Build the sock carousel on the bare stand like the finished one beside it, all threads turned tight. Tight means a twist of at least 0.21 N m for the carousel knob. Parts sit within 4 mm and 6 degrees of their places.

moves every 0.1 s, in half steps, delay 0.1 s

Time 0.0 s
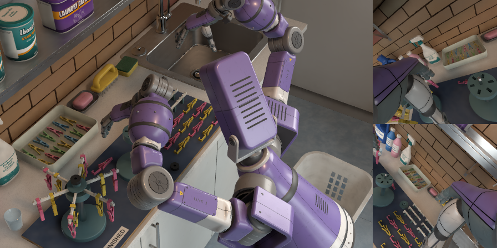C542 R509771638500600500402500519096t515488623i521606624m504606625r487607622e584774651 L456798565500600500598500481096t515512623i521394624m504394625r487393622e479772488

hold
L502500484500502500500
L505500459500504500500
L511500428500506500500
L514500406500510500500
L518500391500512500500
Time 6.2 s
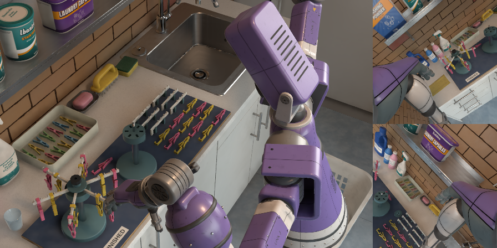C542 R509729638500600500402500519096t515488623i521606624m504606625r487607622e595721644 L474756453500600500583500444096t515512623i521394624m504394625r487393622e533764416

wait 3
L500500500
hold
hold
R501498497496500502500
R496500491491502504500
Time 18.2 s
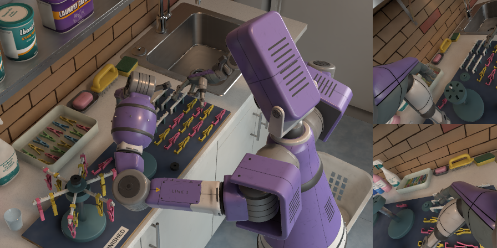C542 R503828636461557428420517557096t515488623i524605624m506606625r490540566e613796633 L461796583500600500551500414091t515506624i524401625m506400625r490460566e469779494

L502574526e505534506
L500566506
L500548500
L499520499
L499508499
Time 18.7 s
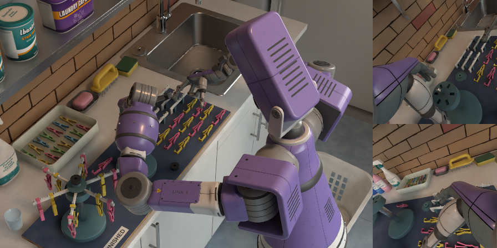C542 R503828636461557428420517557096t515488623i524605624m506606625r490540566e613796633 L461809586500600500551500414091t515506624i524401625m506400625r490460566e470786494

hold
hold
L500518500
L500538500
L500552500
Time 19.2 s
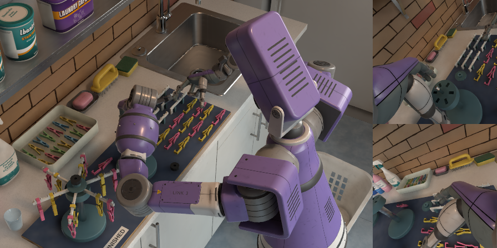C542 R503828636461557428420517557096t515488623i524605624m506606625r490540566e613796633 L461813586500600500551500414091t515506624i524401625m506400625r490460566e470788493

L500550500
L500544500
L501536499
L501536499
hold
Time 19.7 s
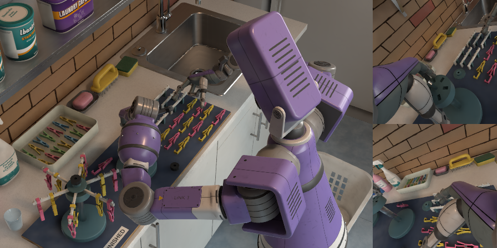C542 R504828636461557428420517557096t515488623i524605624m506606625r490540566e613797633 L461819586498600504551504414091t515506624i523400625m506400624r490460566e471792491

Lm501500502
hold
L500528500
L500514500i501501500
L500496500m502499502
L499480501m502500502
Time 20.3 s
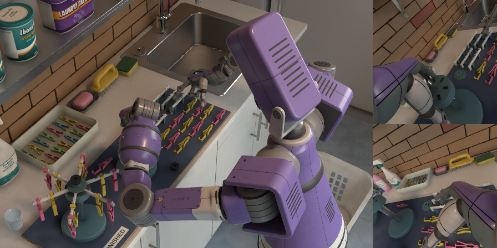C542 R504828636461557428420517557096t515488623i524605624m506606625r490540566e613797633 L461819586498600504551505414091t515506624i523400625m506401624r490460566e471793491

L498468507
L495470515
L494486520m499500499
L494498514
hold
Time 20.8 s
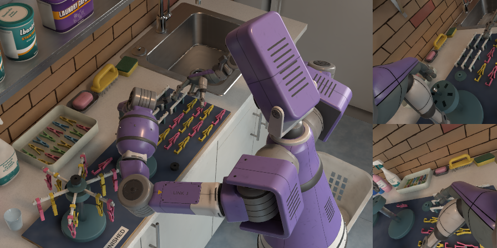C542 R504828636460557428420517557096t515488623i524605624m506606625r490540566e613796633 L460814589500600500551500414090t515506624i524401625m507401626r490460566e471788497

hold
hold
L500520500
L500540503e502514493
L500546503
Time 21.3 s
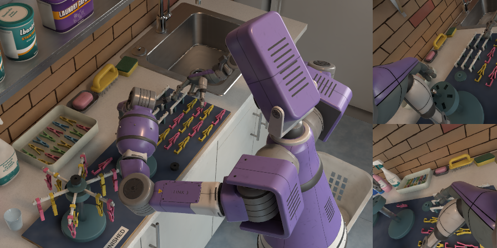C542 R503828636461557428420517557096t515488623i524605624m506606625r490540566e613796633 L460818590500600500551500414090t515506624i524401625m507401625r490460566e471790496

L499536501
L500522500
hold
hold
L500502500
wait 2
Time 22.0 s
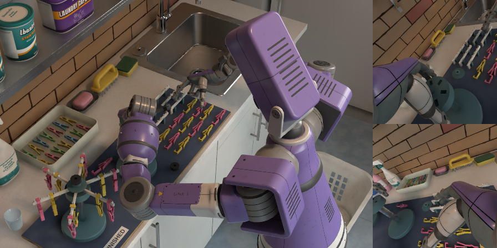C542 R503828636461557428420517557096t515488623i524605624m506606625r490540566e613796633 L459823590500600500551500414090t515506624i524401625m507401625r490460566e472792495

Lt500494500i500506500m500505500
hold
Lt500495500i500506500m500505500
Lt500495500i500506500m500505500
Lt500494500i500506500m500505500
Li500501500m500505500
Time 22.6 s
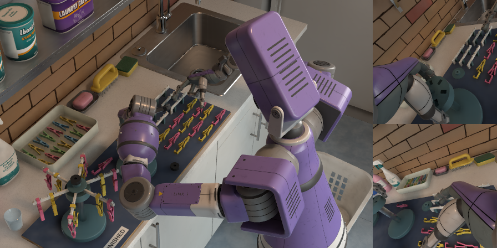C542 R503828636461557428420517557096t515488623i524605624m506606625r490540566e613796633 L459823590500600500551500414075t515498624i524409625m507408625r490460566e472792495

Lt500495500m500505500
Lt500495500m499500500
Lt500492500i499506500m500504499
Lt501474498i499515500m500513498r500500498
Lt503458491i498524498m500522496r500500497
Lt504453488i498526498m500524495r500500497
L500490500t504452487i498527497m500525495r500500497
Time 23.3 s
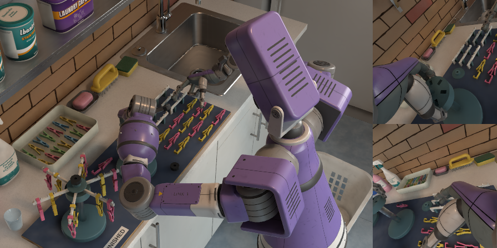C542 R503828636461557428420517557096t515488623i524605624m506606625r490540566e613796633 L459823590500600500551500414066t515492624i525411625m506411625r490460563e472792495

L500470500m500526495r500500497
L505454487i497528497r500500497
L513444467t504452486i497527497m499525495r500500497
L521444443
L524464426i497526497r500499497
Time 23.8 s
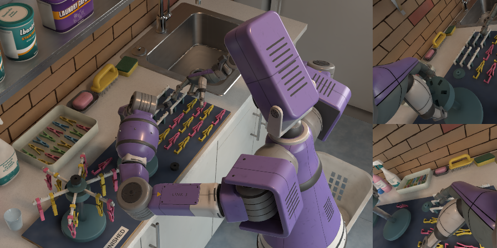C542 R503828637460557428420517557096t515488623i524605624m506606625r490540566e613796633 L462815584500600500551500414065t516492625i525412625m506411626r490460559e470789490

L526482419
L526494419
L527492418t503452486r500499499
L527490420
L524492432e507496431
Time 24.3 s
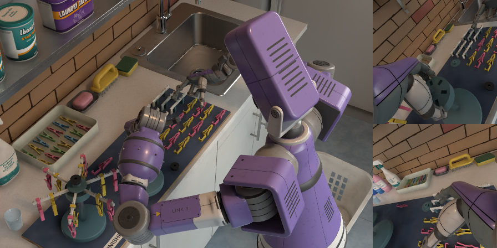C542 R503828636461557428420517557096t515488623i524605624m506606625r490540566e613796633 L468814562500600500551500414065t516492625i524412625m505411626r490458556e470791471

L519492447r500499499e506494445
L511490468e504494466
L505492487e499496487
Le499496496
hold
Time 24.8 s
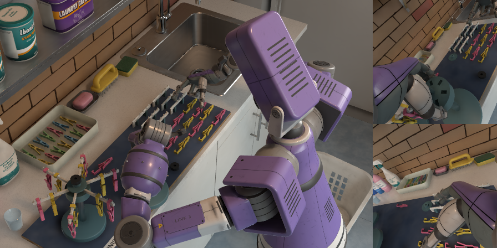C542 R503828636461557428420517557096t515488623i524605624m506606625r490540566e613796633 L471814555500600500551500414065t516492625i524412625m505411626r490457556e471791463

hold
hold
R479504486507500496500t500503501i500494501m500497500
R456510473514500492500t500508501i500489501m500492500
R430516456523498487500t500512501i500486501m500488500
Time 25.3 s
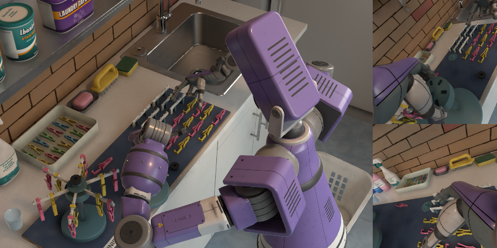C542 R499829634462562431420516558096t515491624i524599625m506603625r490540566e609798633 L471814555500600500551500414065t516492625i524412625m505411626r490457556e471791463

R416520447529498484500t500511500i500488500m500488500
R409520442532498484500t500511500i500489500m500488500 Lt502452486m501525494
R409522442533500486500t500513500i500489500m500488500
R407522444535500484500t500514500i500489500m500488500
R406522442535498484500t500512500i500489500m500488500
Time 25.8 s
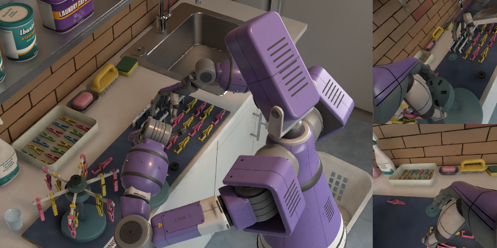C542 R476836620474583450421512561057t515511624i524580626m506584625r490540566e583806631 L471814555500600500551500414065t514492625i525412625m506411626r490457556e471791463

R406520442533498483500t500511500i500488500m500488500
R406522440533498483500t500510500i500487500m500488500
R409522442535500484500t500509500i500494500m500488500
R410524441535498484500t500509500i500495500m500495500
R408524441532498484500t500503500m500496500e381476427
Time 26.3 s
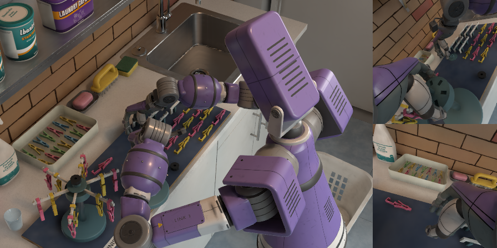C542 R452842606488597477421505562026t515525624i524566626m506566625r490540566e550807618 L471814555500600500551500414065t514492625i525412625m507411626r490457556e471791463

R409526442532498484500t500504500
R416528447530500486500t500502499i500497499m500497499
R428532452526500487500t501509497i499495498m500494498r500501498
R457536471516498494500t500501500i500501500m500499500r501500500 L501490499
R486534491i500502501m500501501r500500501
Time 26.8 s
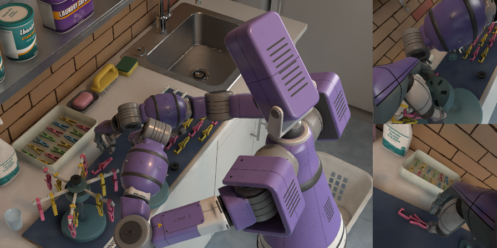C542 R432849595500600500421500561014t516533623i523561624m506561624r490541565e527800596 L471814554500600500551500414065t514492625i525412625m507411626r490457556e471791463

R501526501 Lt505452486m499525494
Ri500501500
hold
hold
hold
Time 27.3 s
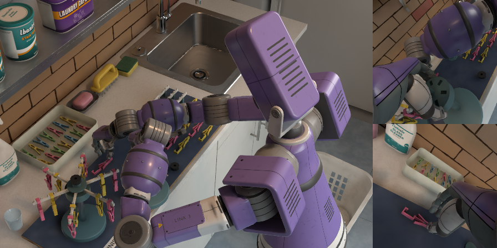C542 R432852595500600500421500561020t515529624i524564625m506564625r490540566e527801595 L471814555500600500551500414065t515492625i525412625m506411626r490457556e471791463

hold
R504500502
hold
hold
hold
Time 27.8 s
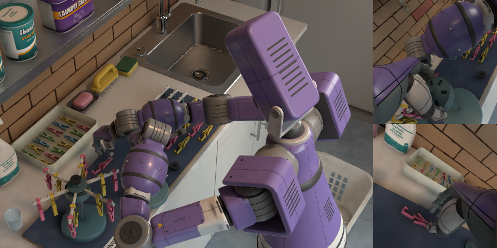C542 R433852595500600500421500561020t515529624i524564625m506564625r490540566e527801595 L471814555500600500551500414065t515492625i525412625m506411626r490457556e471791463

R501520501501502499500
R501538501
R501542501
R501532501
R501520501
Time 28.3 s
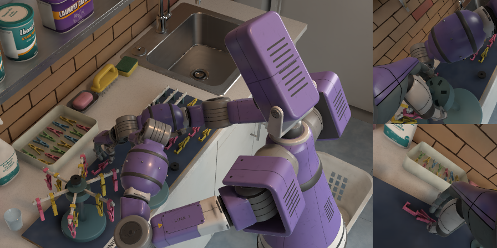C542 R433860596501600500421500562020t515529624i524564625m506564625r490540566e527803592 L471814555500600500551500414065t515492625i525412625m506411626r490457556e471791463

hold
hold
hold
hold
hold
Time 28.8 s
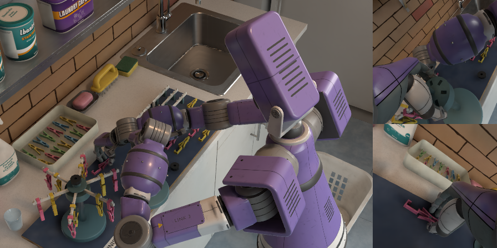C542 R433861596500600500421500562020t515529624i524564625m506564625r490540566e527804592 L471814555500600500551500414065t515492625i525412625m506411626r490457556e471791463

R500498497
hold
hold
hold
Rt500505500i500495500m500495500
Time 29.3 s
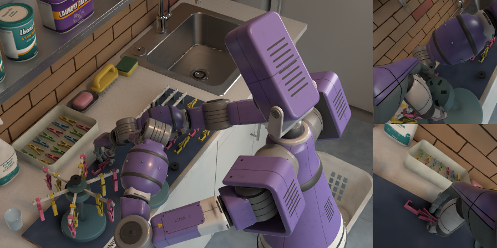C542 R433861595500600500421500562020t515529624i524564625m506564625r490540566e527804592 L471814555500600500551500414065t515492625i525412625m506411626r490457556e471791463

hold
Rt500505500i500495500m500494500
Rt500504500i500495500m500494500
Rt500502500i500495500m500494500
Rt500502499i500499499m500499499
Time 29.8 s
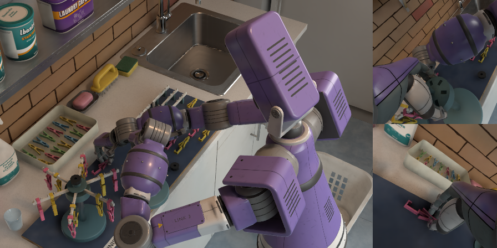C542 R433861595500600500421500562009t515533625i524558626m506557626r490540566e527804592 L471814555500600500551500414065t515492625i525412625m506411626r490457556e471791463

Rt501509497i499498498m500498497r500500498
Rt501515495i499496498m500496497r500500497
R500490500t501515495i499494498m500494497
R500476500t501513496i499493498r500500497
R501462501m499493497r500500497
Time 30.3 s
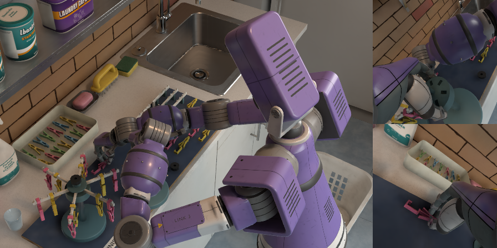C542 R432859595500600500421500562007t515536624i524558625m507558625r490540563e527803592 L471814555500600500551500414065t515492625i525412625m506411626r490457556e471791463

R503454500
R501456499r500500497
R501464499e498484513
R501480499r500501497e498488510
Re498494504
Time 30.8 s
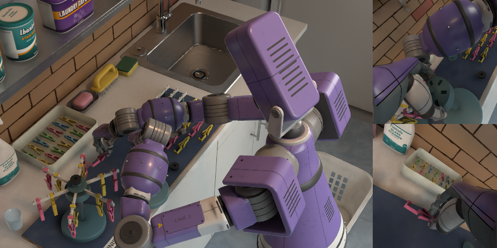C542 R433850595500600501421500562007t515535624i524558625m506557625r490541559e527800596 L471814555500600500551500414065t515492625i525412625m506411626r490457556e471791463

hold
Rr500501498
hold
R512500508
R534500523
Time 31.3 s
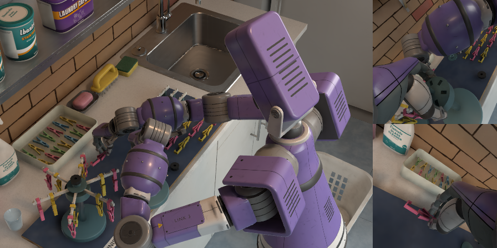C542 R433850596500600501421500562007t515535624i524558625m506557625r490542556e527800597 L471814555500600500551500414065t515492625i525412625m506411626r490457556e471791463

R561500536
R585500545
R600500544499500501500
R609500538e595520576
R609502527500500500500e594512566
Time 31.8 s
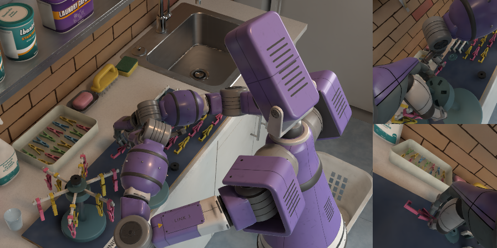C542 R454850606499600500421499562007t515535624i524558625m506557625r490542556e546807615 L471814555501600500551500414065t515492625i525412625m506411626r490457556e471791463

R612502519e595508559
R614504509
R613500499500500500500
R615502495
R613502499
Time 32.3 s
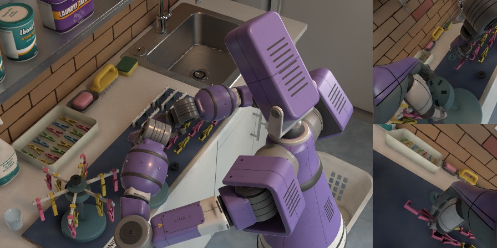C542 R484850608498600501421498562007t515535624i524558625m506557625r490542556e572809627 L471814555500600500551500414065t515492625i525412625m506411626r490457556e471791463

R611502509
R608504520e602464531
R588518522
R550542513 Lt503452486
R522552504
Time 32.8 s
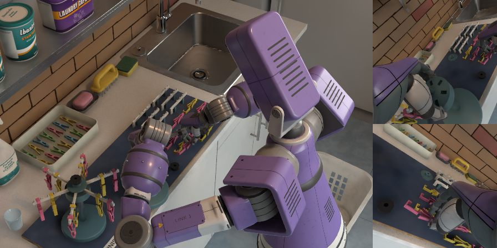C542 R507855611499600501421498562007t515535624i524558625m506557625r490542556e594804633 L471814555500600500551500414065t515492625i525412625m506411626r490457556e471791463

R507540502
R503524500
R501510499
hold
hold
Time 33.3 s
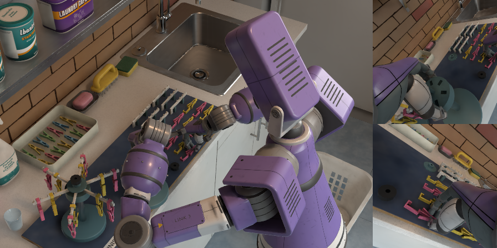C542 R508861611499600501421499562007t515535624i524558625m506557625r490542556e595806632 L471814555500600500551500414065t515492625i525412625m506411626r490457556e471791463

Rt501510497i499495498m500495498r500501500
Rt500503499i500498499m500498499
Rt500499500i500501500m500501500r500499500
Rt500499500r500499500
Rt500499500i500502500m500502500
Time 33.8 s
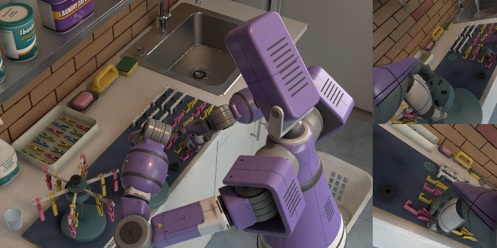C542 R508861611499600501421499562010t515534624i524559625m506558625r490542556e595806632 L471814555500600500551500414065t515492625i525412625m506411626r490457556e471791463

Rt500498500i500503500m500503500
Rt500497500i500503500m500503500
Rt500498500m500503500r500500502
Rm500502500r500499505
Ri500501500r500499505
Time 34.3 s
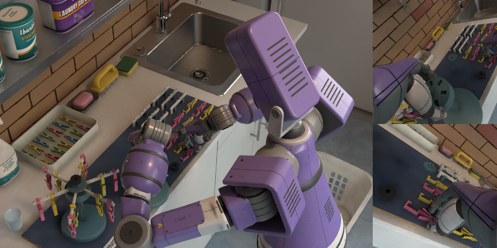C542 R508861611499600501421499562016t515531624i524562625m506562625r490542557e595806632 L471814555500600500551500414065t515492625i525412625m506411626r490457556e471791463

R500496500t500499500m500501500r500499506
R501478501r500499505
R500460506
R488448528500496500500r500500502
R474444557500492500500
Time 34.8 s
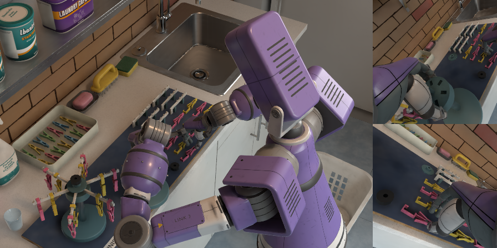C542 R507854614499600501421499561018t515530624i524563625m506563625r490540565e595803633 L471814555500600500551500414065t515492625i525412625m506411626r490457556e471791463

R464446579500490500500r500500501
R461448588500490500500
R460450589499490499500
R460450589500490500500e481470512
R461456585500490500500e476474509
